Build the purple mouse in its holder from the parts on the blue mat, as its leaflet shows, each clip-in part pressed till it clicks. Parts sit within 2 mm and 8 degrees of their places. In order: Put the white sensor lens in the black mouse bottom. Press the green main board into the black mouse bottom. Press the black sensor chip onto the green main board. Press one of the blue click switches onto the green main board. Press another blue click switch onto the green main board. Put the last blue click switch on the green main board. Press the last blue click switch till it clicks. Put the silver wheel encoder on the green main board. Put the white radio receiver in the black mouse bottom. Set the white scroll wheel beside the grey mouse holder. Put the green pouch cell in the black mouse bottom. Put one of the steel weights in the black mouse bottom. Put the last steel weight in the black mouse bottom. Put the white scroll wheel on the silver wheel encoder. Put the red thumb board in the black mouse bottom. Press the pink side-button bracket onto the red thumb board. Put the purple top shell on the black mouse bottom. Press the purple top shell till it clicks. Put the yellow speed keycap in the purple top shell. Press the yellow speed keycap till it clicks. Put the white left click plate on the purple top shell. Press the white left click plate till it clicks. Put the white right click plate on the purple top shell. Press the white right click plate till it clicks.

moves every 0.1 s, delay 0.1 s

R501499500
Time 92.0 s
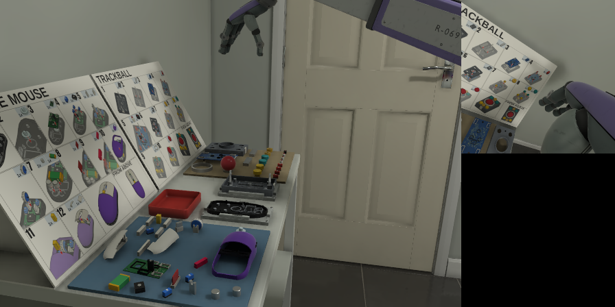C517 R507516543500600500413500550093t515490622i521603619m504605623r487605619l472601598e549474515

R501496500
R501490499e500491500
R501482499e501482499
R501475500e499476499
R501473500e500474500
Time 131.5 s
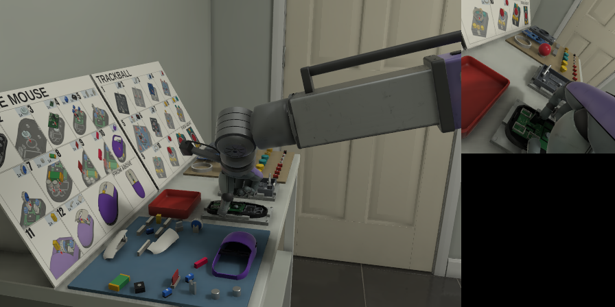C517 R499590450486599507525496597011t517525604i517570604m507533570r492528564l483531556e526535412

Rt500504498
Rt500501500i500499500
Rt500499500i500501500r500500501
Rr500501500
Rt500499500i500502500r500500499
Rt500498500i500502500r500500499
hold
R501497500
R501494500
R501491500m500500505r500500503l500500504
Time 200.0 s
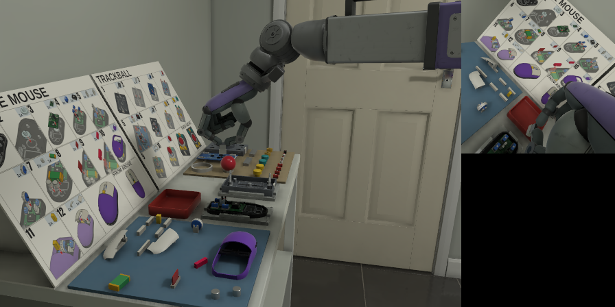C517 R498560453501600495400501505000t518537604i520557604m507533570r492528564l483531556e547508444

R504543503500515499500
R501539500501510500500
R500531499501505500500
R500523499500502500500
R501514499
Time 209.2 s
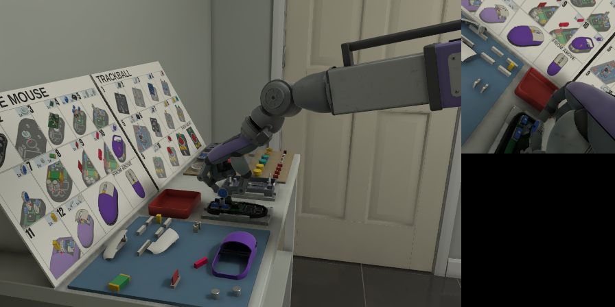C517 R497583452501600501404500529001t518532604i518563604m507532569r492529565l483531557e546527435

R501507501
R501507501i500495500r500500498l501500500
R501507501
R501508502
R501508502
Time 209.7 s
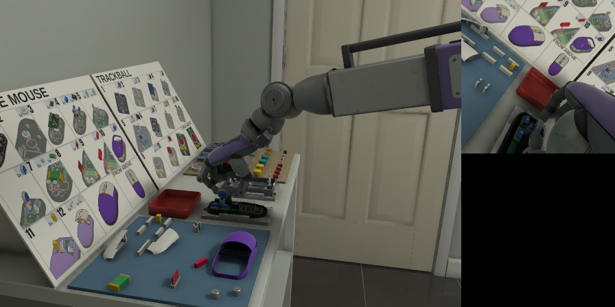C517 R497584451500600501404500529001t518532604i518563604m507532569r492529564l483531556e546528434

Rt499504499i501494499
hold
hold
R502503503
R502501503
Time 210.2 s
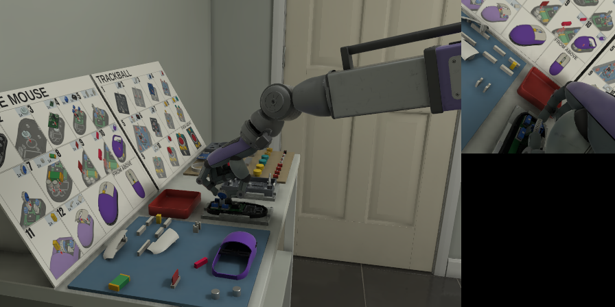C517 R497585451500600501404500529001t519531604i519563603m507532569r492528564l483531556e546529434

R502499502
R502498502
hold
R501500501
hold
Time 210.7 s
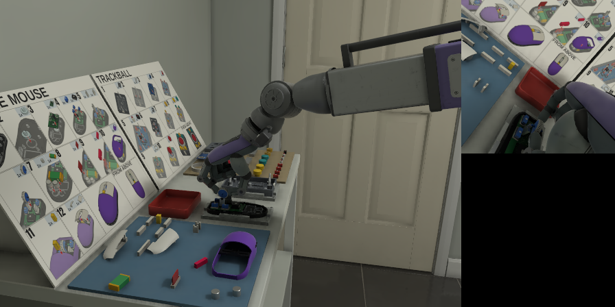C517 R497584452501600501404500529001t518531605i518563604m507532569r492528564l483531556e546528435

hold
R501500501498500499500
R501500501496499497500
R501501501495498496500
R501501501494498496500
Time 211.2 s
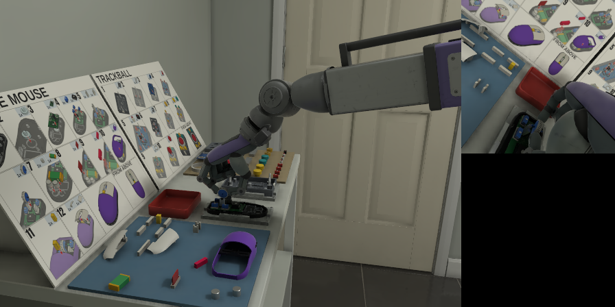C517 R497584452502600499404502529001t518531605i518563604m507532569r492528564l483531556e545527436

R501501501494499497500t500505497
R501501501494499497500
R501501501495499496500
R501501501495498496500
R501501501494498497500
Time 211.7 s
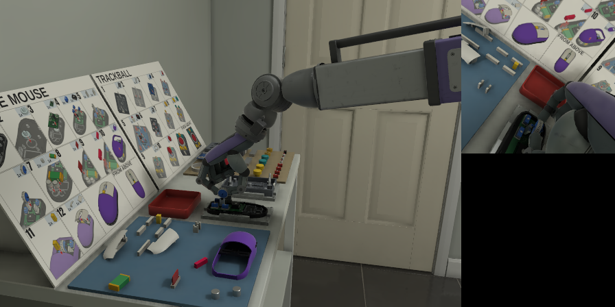C517 R497584452509599489404512525001t518531604i518563604m507532569r492528564l483531556e541526441

R501501501495499497500
R501502501497499498500
R501502500
R501502500
R501501500
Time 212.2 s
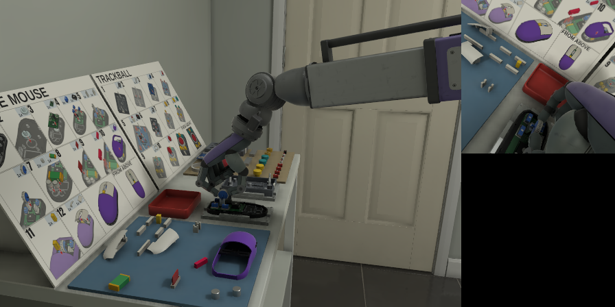C517 R498585452514597482404518522002t518531605i518563605m507532569r492528564l483531556e539526445

R501501500
R501501500
R501501500
R501501500
hold
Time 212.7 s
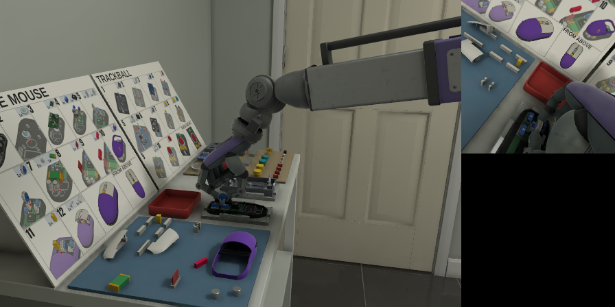C517 R498586452514597482404518522002t518531605i518563605m507532569r492528564l483531556e539527445

hold
hold
Rt500503499i500497499r500500499
Rt500499500i500499500r500500501
Ri500501500r499500500
Rt500499500r500500499
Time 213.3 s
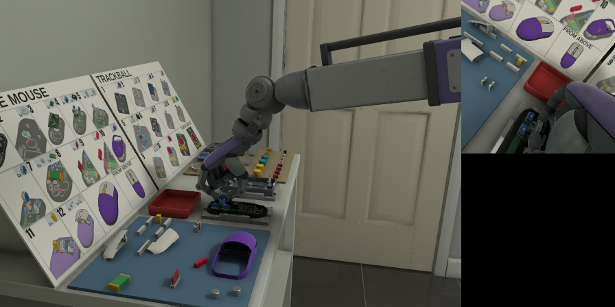C517 R498586452514597482404518522003t518530605i518564605m507532569r492528565l483531556e539528445

R501492499500501500500t500499500i500501500r500500499
R500478498
R495471489502502501500
R487474474503503502500
R480483462503503503500m500500503r500500502l500500502
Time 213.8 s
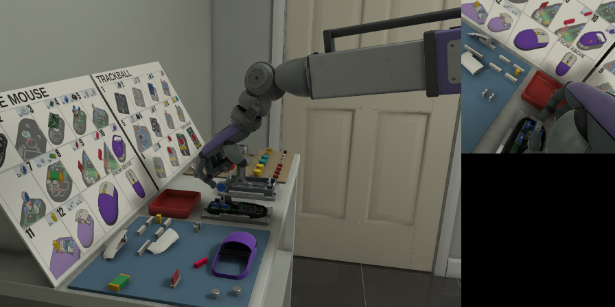C517 R496578448513598484405516525004t518529605i518565605m507532569r492528565l483531556e539522442

R476492456503503503500m500502509r499501506l500499505
R475498454504503502500r499500506l499501507
R475499453504504502500t499501499m500502507r499502509l499501510
R475499453503504503500m500502505
R475499454503503503500m500501503r500502505l500501505
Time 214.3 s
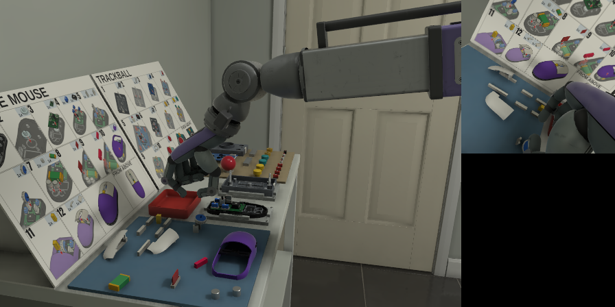C517 R483575425508599490406511532005t518530604i518565605m507534579r491530574l482531566e531519419

R475499454504503503500m500501503
R475499453504504503500m500501503l500501502
R476501454503504503500
R476504455503503502500m500501503l500500502
R479510460503503502500
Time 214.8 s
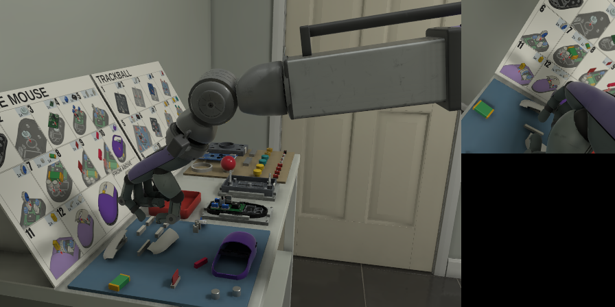C517 R469576401503600496408504539005t518530604i518565605m507536584r492531578l482532569e520520394

R483517469503503502500
R489519479502502502500m499500502
R493517486502501502500
R497512493
hold
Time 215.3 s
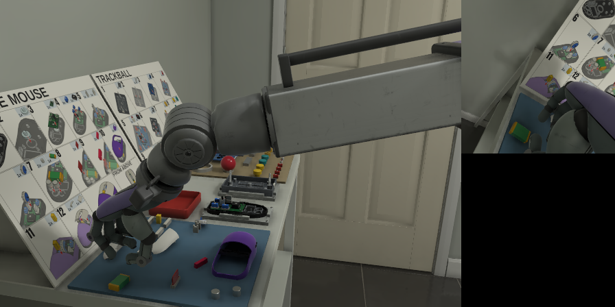C517 R461585388500600501409500542005t518530604i518565605m506536587r492531578l482532570e513528379

R501500500
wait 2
R501503498t500501500
R500508497
R500509498
R501508499
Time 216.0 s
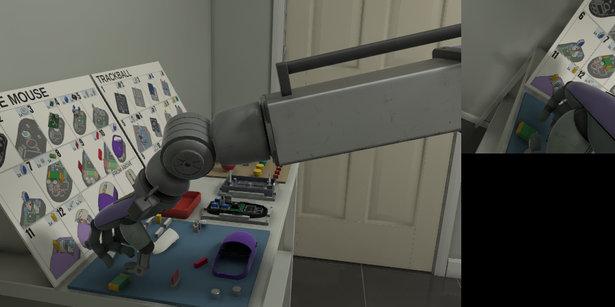C517 R461587386500600501409500542005t518531604i518565605m506536587r492531578l482532570e512531377

R501506500
R501505501
R501504501
hold
R501500500
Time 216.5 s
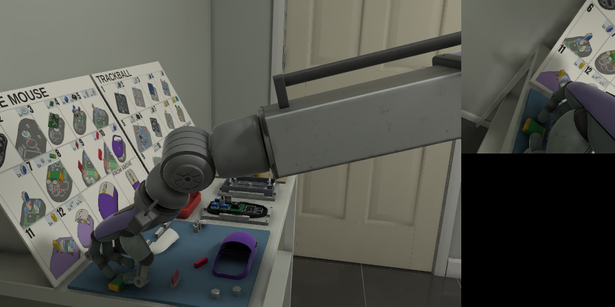C517 R461591386500600501409500542005t518531604i518565605m506536587r492531578l482532570e512535377

hold
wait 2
Rt500503500i500496499
Rt500504500i501495499
Rt500504500i501495499
Ri501495499
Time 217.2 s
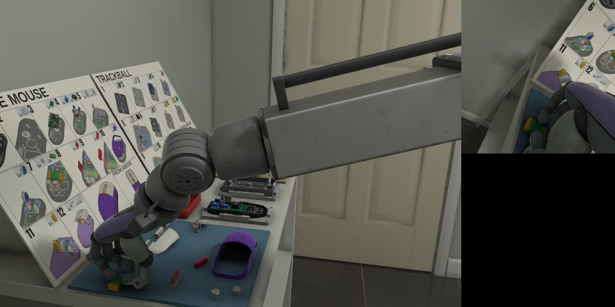C517 R461591386500600501409500542001t518533604i519562605m506536587r492531578l482532570e512535377

Rt500500499i500498499m500500499
Rt500502498i500497498m501499496r500499497l501500497
Rm501498496r500499496l502499496
Rt500505498i500496498m500498496r500499496
R501497501m500498496r500499496l501499496
R501493501i501495498m500498496r500499496l501499496
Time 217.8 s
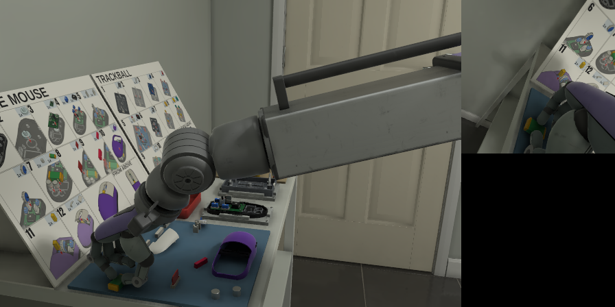C517 R461591386500600501409500542000t518534604i519560604m507534582r492530575l483531566e512535377

R501486500m500499496r500499496l501500496
R501479500500499500500m500499496r500499496l501500496
R503470503m500499496r500499496l501500497
R507461508500498501500m500499496r500499496l501500497
R515462518500498501500m500499496r500499496
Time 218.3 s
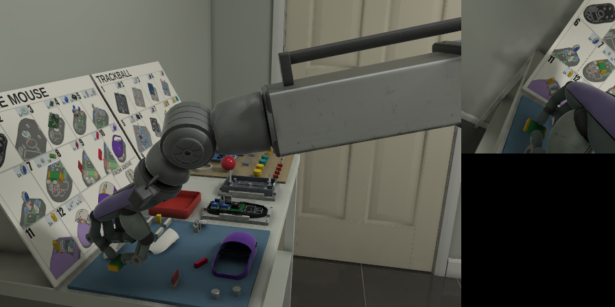C517 R461581387500600501409500541000t518535604i519560604m507532576r492528569l484530560e513528377

R524476530500498501500
R531489538500498501500m500500497r500500497l500501499
R534496541500497501500
R534499542
R534500543500498501500
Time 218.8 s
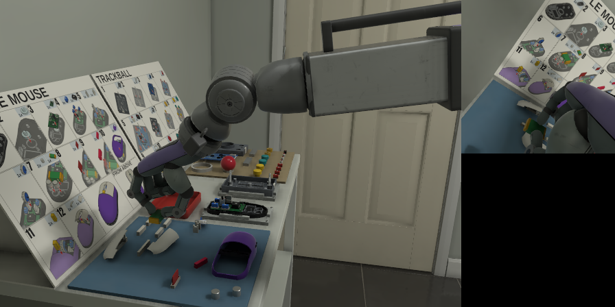C517 R475572404498600501407498537000t518535604i519560604m507532571r492528565l483531557e526519391

R534499542501498501500t501504497m500501499r500501498
R535499542501498501500
R534499542500498501500
R534499542500498501500
R534499542501498500500
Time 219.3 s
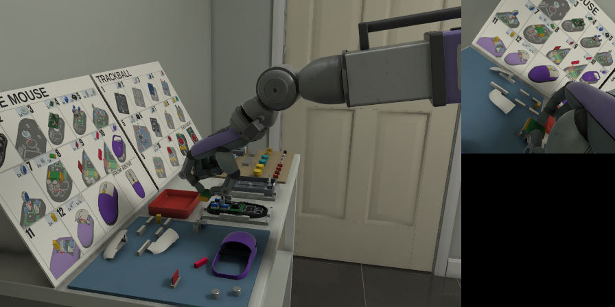C517 R492572426495600501406495533000t519535604i519560605m507533570r492529564l483531557e544519410

R534499542501498500500
R533503541500498501500
R531511539500498501500
R524521530501498501500
R513528516501498500500
